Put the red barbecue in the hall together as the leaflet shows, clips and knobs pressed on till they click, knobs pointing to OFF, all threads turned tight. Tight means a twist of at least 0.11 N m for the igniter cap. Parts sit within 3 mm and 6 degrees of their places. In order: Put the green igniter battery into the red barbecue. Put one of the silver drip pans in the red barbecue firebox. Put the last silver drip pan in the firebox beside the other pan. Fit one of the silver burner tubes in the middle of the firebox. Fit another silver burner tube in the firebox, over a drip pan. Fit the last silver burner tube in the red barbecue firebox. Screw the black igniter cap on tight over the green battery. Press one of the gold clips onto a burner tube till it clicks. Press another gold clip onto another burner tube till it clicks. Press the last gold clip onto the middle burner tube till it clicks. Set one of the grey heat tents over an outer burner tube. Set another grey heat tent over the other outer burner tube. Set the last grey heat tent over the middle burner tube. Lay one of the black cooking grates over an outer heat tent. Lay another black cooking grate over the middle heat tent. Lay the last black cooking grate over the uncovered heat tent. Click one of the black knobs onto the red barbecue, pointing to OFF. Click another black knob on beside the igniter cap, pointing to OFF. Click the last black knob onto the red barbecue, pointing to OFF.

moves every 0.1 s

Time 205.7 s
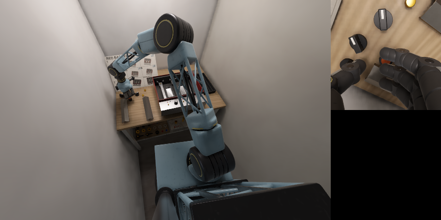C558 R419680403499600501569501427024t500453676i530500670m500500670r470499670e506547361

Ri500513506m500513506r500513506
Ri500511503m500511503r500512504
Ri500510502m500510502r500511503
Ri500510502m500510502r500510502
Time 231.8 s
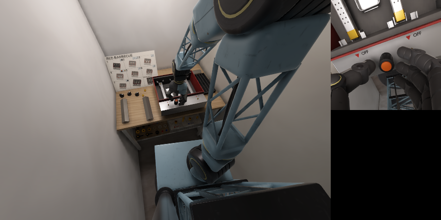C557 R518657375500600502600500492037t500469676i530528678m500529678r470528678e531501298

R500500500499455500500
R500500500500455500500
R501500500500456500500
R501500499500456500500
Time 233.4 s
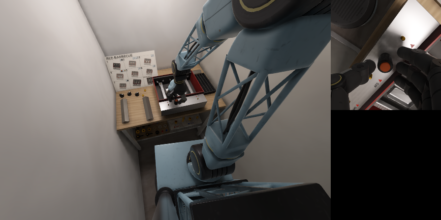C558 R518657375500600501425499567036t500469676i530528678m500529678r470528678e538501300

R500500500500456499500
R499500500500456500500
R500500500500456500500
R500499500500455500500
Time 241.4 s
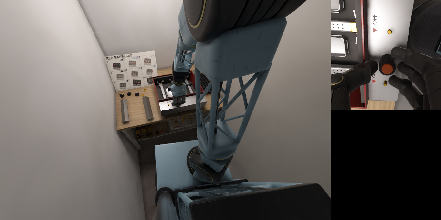C557 R517660375500600501526501403037t500472675i530520676m500533679r470520676e519503299

Rt500496500i500510502r500510502
Ri500506501m500498499r500506501
Rt500497501m500497500
R500500500500494500500t500496501m500497500
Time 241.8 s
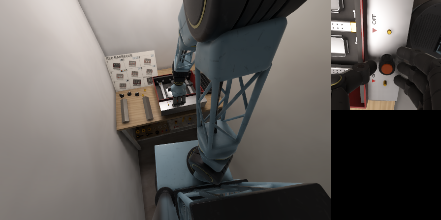C557 R517660375500600501526501404036t500471675i530527678m500531678r470528678e519503299

R501499499500482500500m500497500
R501497498500469500500t500496501
R501495498500460500500t500496501
R501494499500455500500t500499500
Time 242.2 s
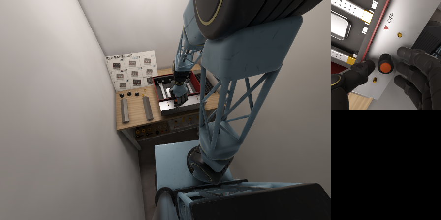C557 R518659375500600501560501420038t500468676i530528678m500529678r470528678e523502298

R500495500500454500500t500501500
R500497500500454500500
R500501500499454500500
R501504500499455500500t500501500
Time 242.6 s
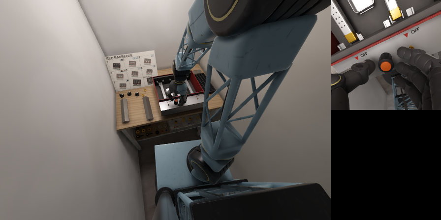C557 R518658375500600500598501483037t500468676i530528678m500529678r470528678e527501298

R500506500500456500500
R500505499500459501500
R500504499500464501500
R501502500500475500500
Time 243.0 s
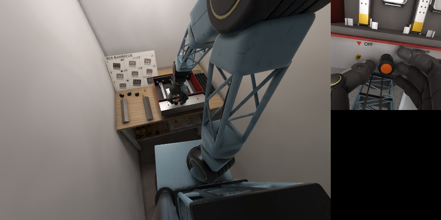C558 R518660374499600500593501537036t500469676i530528678m500529678r470528678e528502301

R500501500500488500500
hold
R500500501
Ri500501501
Rt500504500i500497500m500497500r500497500
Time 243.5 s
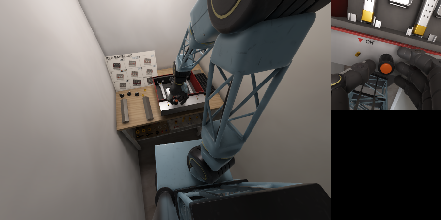C557 R518660374499600500591501542036t500469676i530528678m500529678r470528678e529502301

Rt500508500i500494500m500493500r500493500
Rt500510500i500491500m500490500r500490500
Rt500503499i500499500m500499500r500499500
Rt500510496i500497499m500495498r500497499
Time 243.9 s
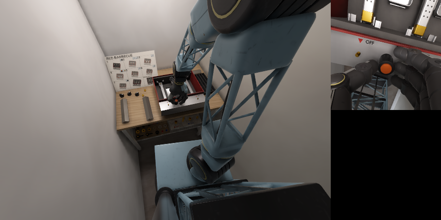C557 R518660374499600500591501542027t500474676i530522678m500525678r470521678e529502301

Rt500519492i500494497m500490496r500494497
Rt500517493
Rt500517493i500494498
R500499501500508500500t500518492i500496499m500487496r500497499
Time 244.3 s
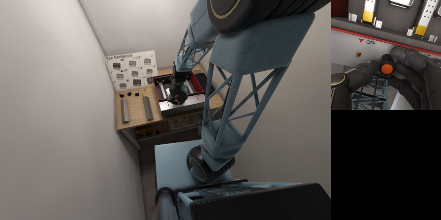C557 R518660374499600500591501542024t500477675i530516675m500525678r470515675e529502301

R499499500500521500500t500520491i500496499m500485495r500497499
R499499500500530500500
R499499501500533500500t500521491i500495499m500481494r500496499
R500499501500529500500t500520492r500496499
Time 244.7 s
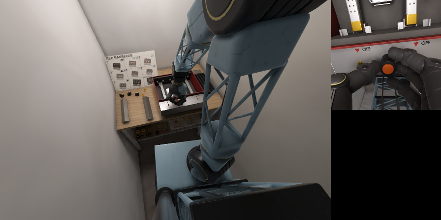C557 R517660374500600500600500503024t500480674i530511674m500527678r470512674e527502301

R501499501500523500500m500480494
R501499501500516501500t500520492m500479494
R501499502500510501500
R502499503501507500500
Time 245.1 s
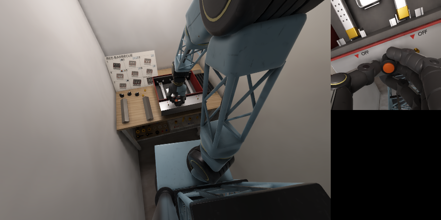C557 R517660374499600500599501483023t500481674i530509674m500527678r470510674e526502301

R501500500500499500500
R501500500t500518492m500478493
Rt500519492i500499500m500476493r500498500
hold
hold
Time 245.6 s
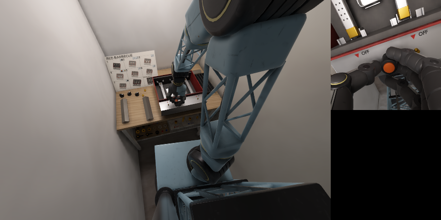C557 R517660374500600500599500486023t500481674i530509674m500527679r470508674e526502300

R502499503500505501500
R503499504501510501500t500516494i500501501m500478493r500501501
R503499504501512500500t500515494r500502501
R503499504501511500500t500514495i500502501m500480494r500503501
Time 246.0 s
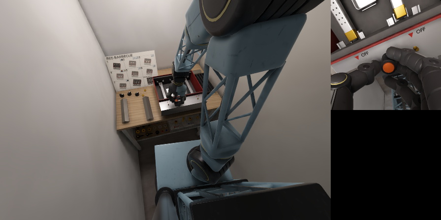C557 R517660374499600500597501476023t500480675i530509674m500527679r470509674e525502300

R503499505500508500500t500513495i500502501m500481494
Rt500512495i500502501r500503501
Ri500502501m500482495
Rt500512496
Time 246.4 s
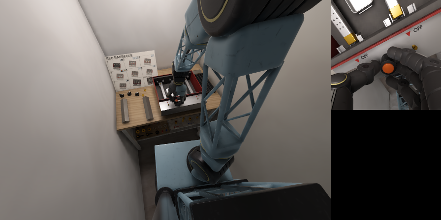C557 R517660374499600500595501470024t500479675i530511675m500527679r470512675e525502301

R502499502501502500500
R502500502501506500500i500501500
R501500501501511500500m500483494
R501500500500515500500
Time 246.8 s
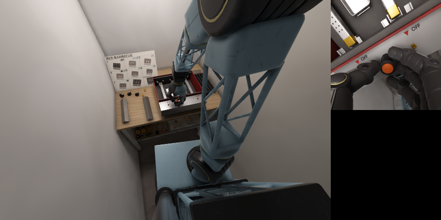C557 R517660374499600501593501463024t500479676i530512676m500526679r470512675e525502300

R501499499500514500500
R501500498500509500500
R501500499
R501500500500502500500
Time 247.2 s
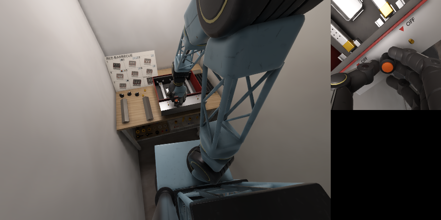C557 R517660374499600501587501451023t500478676i530512676m500525679r470512675e524502299

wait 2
Rt500509497m500488496
Rt500503499m500496499
Rt500499500m500501500
Ri500501500r500501500
Rt500499500i500502500r500502500
Rt500499500i500502500m500501500r500502500
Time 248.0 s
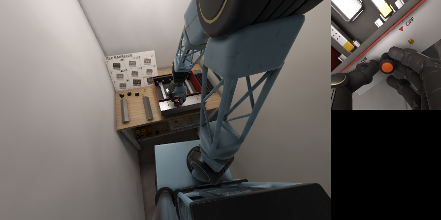C557 R517660374499600501587501450027t500476676i530513676m500527679r470513675e524502299

Rt500497500i500504500m500503500r500504500
Rt500493499i500510501m500506499r500510501
Rt500492499i500511502m500504499r500511502
Rt500496500i500509502m500501500r500510502
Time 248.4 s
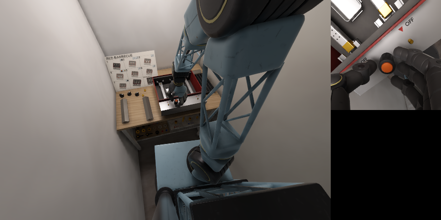C557 R517660374499600501587501450038t500470676i530523677m500532678r470523677e524502299

R500498500i500506501m500498500
R500490500m500497500
R500481502500499500500m500497500r500502501
R499473512500497501500
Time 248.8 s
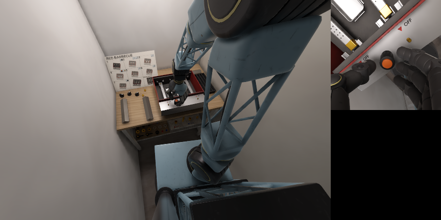C557 R517655375499600501587501451036t500470676i530527678m500529678r470527678e526501297

R497471526499493501500
R494480546498488502500
R492493560497482503500
R491501569496477504500
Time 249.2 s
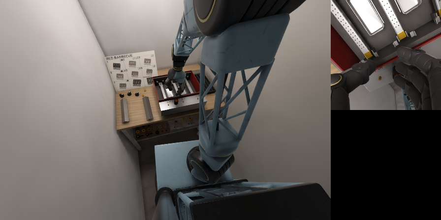C557 R514648394496600497595503469035t500470676i530527678m500528678r470528678e524503304

R492502569497474505500
R492500568498472507500
R492500568498470508500
R492501570499470508500
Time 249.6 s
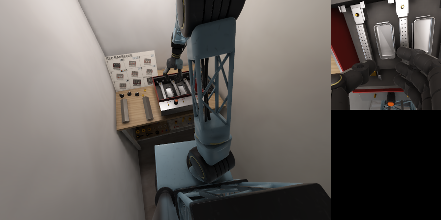C557 R511647419491599491599509504035t500470676i530527678m500528678r470528678e519515329

R492502569499470509500
R492503566500472509500
R492506563500475509500
R492512558501479508500
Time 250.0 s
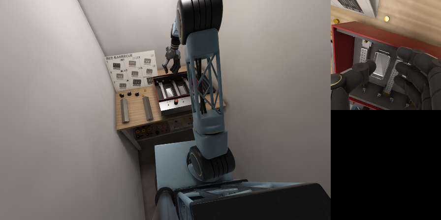C557 R507649449484597484586522546035t500470676i530527678m500528678r470528678e522531352

R493519554501482507500
R494530548501485506500
R495546538501488505500e510551540
R497557525501493503500
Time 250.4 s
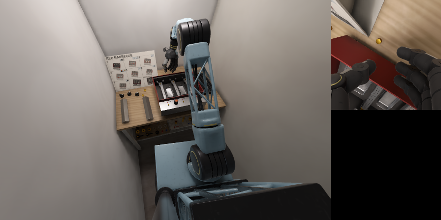C558 R505663466481596480573528562035t500470676i530527678m500528678r470528678e526553371

R499561511501497502500
R499554503
R499542499
R500527499
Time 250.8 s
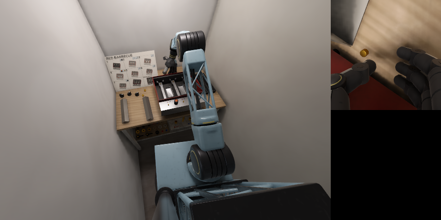C558 R505683468480596480572528563035t500470676i530527678m500528678r470528678e526565378

R500512499
hold
hold
hold
